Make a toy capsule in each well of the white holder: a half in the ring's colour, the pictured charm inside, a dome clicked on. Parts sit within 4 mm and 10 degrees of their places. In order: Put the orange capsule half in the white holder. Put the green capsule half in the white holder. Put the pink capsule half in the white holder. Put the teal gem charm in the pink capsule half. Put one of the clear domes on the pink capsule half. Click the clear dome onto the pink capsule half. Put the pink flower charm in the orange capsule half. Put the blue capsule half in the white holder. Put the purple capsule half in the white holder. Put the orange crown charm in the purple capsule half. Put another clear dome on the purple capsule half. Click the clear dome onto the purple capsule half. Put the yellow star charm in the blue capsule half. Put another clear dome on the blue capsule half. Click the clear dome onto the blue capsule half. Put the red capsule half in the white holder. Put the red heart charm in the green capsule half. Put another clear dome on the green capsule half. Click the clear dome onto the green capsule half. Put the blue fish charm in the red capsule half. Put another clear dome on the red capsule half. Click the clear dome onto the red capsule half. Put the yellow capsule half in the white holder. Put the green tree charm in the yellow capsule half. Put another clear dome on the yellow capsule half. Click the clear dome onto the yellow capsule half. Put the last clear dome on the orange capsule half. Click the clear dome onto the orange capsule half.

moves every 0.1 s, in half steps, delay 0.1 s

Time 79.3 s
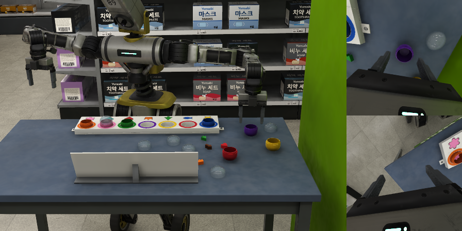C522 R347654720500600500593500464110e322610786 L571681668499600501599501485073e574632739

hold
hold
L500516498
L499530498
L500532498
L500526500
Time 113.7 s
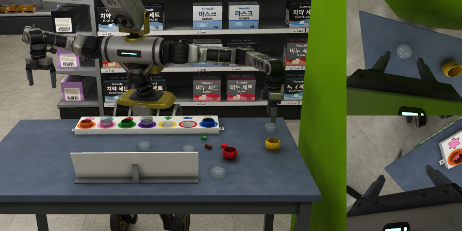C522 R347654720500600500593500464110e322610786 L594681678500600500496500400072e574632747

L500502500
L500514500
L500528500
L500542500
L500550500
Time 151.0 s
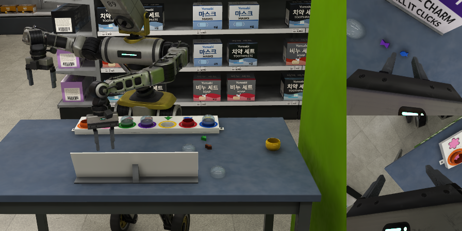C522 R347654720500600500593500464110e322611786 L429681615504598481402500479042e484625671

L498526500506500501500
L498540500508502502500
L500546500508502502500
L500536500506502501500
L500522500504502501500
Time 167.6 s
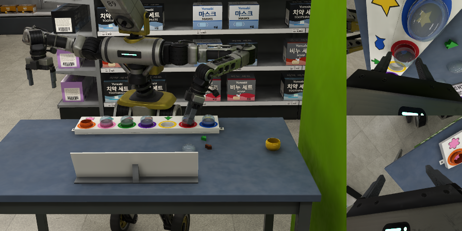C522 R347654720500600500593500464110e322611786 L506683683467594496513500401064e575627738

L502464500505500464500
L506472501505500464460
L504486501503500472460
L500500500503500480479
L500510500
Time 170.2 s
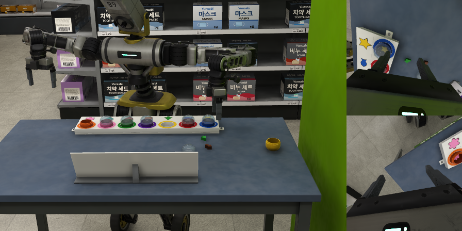C522 R347654720500600500593500464110e322612786 L538671664500600500509500400073e573627726

L591502443500504500500e495496480
L592502441499504498500e493496471
L589500442499504498500e490498465
L589500442499504498500
L591502443498504500500
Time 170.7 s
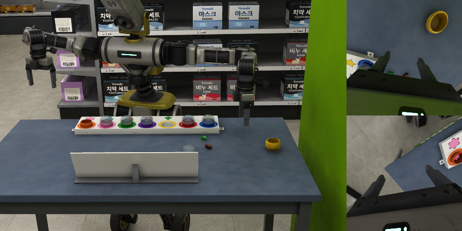C522 R347654720500600500593500464110e322612786 L563671649500600501505501400073e571626720

L591504443499504498500
L585514450500504498500
L577526456e463496435
L552534468499502498500e469498451
L521540481e486504476
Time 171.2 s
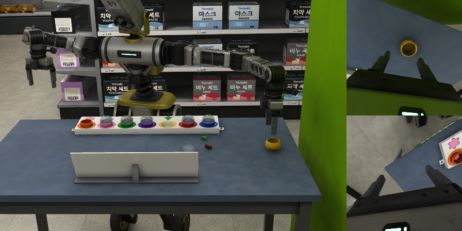C522 R347653720500600500593500464110e322611786 L586675635499600501503501400073e564625704

L502532490499502498500e496508493
L497516495e500504498
L495506497
hold
hold
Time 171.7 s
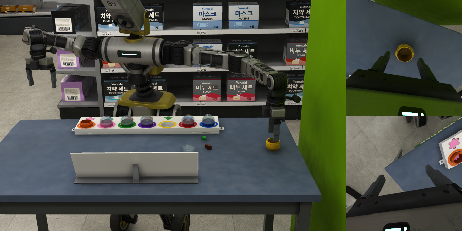C522 R347654720500600500593500464110e322611786 L586681634500600501501501400073e562626701

hold
L500516498
L501530496
L501532496
L500526500
L500516500
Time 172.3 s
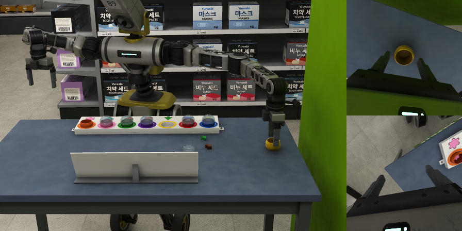C522 R347654720500600500593500464110e322611786 L587686633500600501501501400073e561628700

L500508500
hold
hold
L500500500500500500476
hold
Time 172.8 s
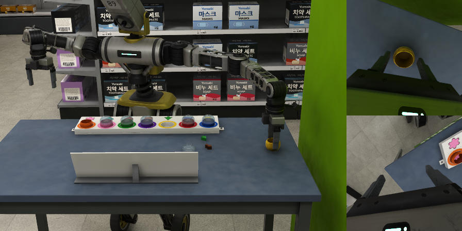C522 R347654720500600500593500464110e322611786 L586688633500600500501500400073e561628700

hold
hold
L500498500
L500482500
L498462501
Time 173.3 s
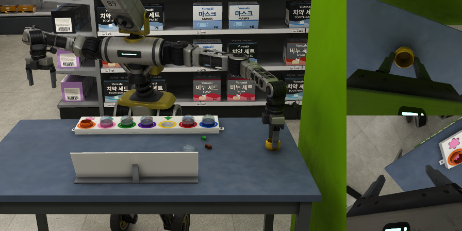C522 R347654720500600500593500464110e322611786 L586687633500600501501501400052e561628700

L490436506500506500500
L479418511500512500500
L455420522500512500500
L434436533500512502500
L419456541501514502500
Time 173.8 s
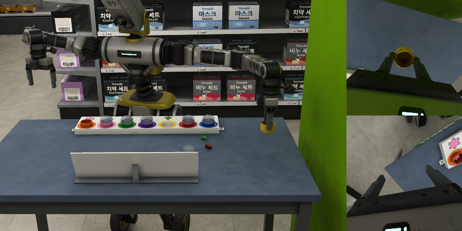C522 R347654720500600500593500464110e322611786 L579669636501600500494500400052e565625705

L410474545502514500500
L404488546502514500500
L403494548501514502500
L403498548501514502500
L403502549501514502500
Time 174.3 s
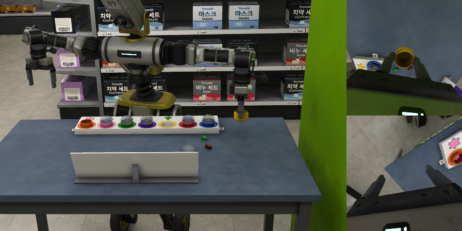C522 R347654720500600500593500464110e322611786 L555663649501600500480500402052e570625717

L403504549501514502500
L403502548501514502500
L401502547501514502500
L401502547501514502500
L403502548502514500500
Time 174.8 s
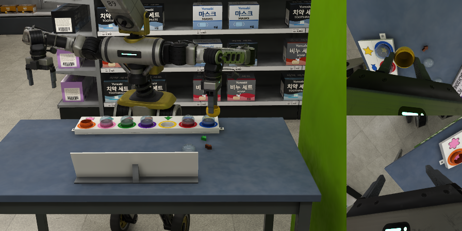C522 R347654720500600500593500464110e322611786 L529663662501600499468500405052e571625719

L403502548502514500500
L403502548501514502500
Re502500500 L403502548501514502500e476490448
L403508548502514500500e468482440
L406516546502514500500e461486434
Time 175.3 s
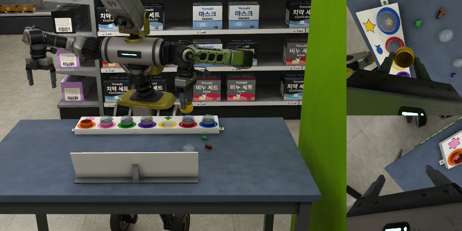C522 R347654720500600500593500464110e322611786 L503664675501600499455500410052e566624709

L417540541501514502500e461496443
L434558533501514502500
L460558521500510502500
L483548508500506500500
L496530501
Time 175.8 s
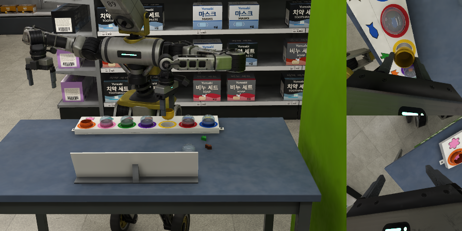C522 R347654720500600500593500464110e322611786 L485676684500600500445500416052e557623695

L500514500
L500506498
hold
L500500500
hold
L500502500
L500514500
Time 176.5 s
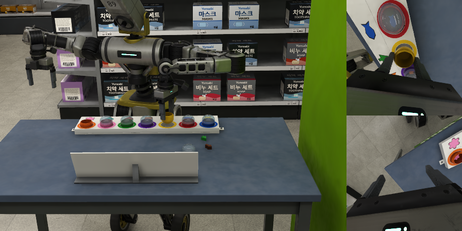C522 R347654720500600500593500464110e322611786 L485679684501600500445501417052e556625694

L500526500
L500530500
L502528500
L500518500
L500510500500500500515
